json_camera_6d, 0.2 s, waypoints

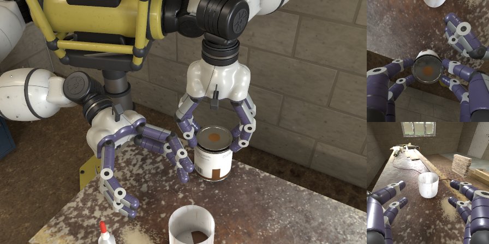R -60 154 851, 62 71 -34, -76 43 -49, 135, tips 30 -80 235, 29 80 235, -29 80 235, -29 -80 235. L 84 35 966, 1 77 64, -99 -10 13, 85, tips 29 55 234, 29 -55 234, -29 -54 234, -29 55 234. Camera 779, -1 -77 -64
{"right": {"position": [-0.060, 0.154, 0.851], "rotation": [0.200, -0.557, -0.806, -0.762, 0.429, -0.486], "gripper": 0.135, "thumb": [0.030, -0.080, 0.235], "index": [0.029, 0.080, 0.235], "middle": [-0.029, 0.080, 0.235], "ring": [-0.029, -0.080, 0.235]}, "left": {"position": [0.084, 0.035, 0.966], "rotation": [-0.170, 0.633, -0.756, -0.985, -0.105, 0.134], "gripper": 0.085, "thumb": [0.029, 0.055, 0.234], "index": [0.029, -0.055, 0.234], "middle": [-0.029, -0.054, 0.234], "ring": [-0.029, 0.055, 0.234]}}

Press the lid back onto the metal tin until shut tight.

{"right": {"position": [-0.059, 0.154, 0.851], "rotation": [0.200, -0.557, -0.806, -0.762, 0.429, -0.485], "gripper": 0.135, "thumb": [0.030, -0.080, 0.235], "index": [0.029, 0.080, 0.235], "middle": [-0.029, 0.080, 0.235], "ring": [-0.029, -0.081, 0.235]}, "left": {"position": [0.084, 0.036, 0.966], "rotation": [-0.171, 0.632, -0.756, -0.985, -0.104, 0.135], "gripper": 0.089, "thumb": [0.029, 0.059, 0.234], "index": [0.029, -0.058, 0.234], "middle": [-0.029, -0.057, 0.234], "ring": [-0.029, 0.059, 0.234]}}
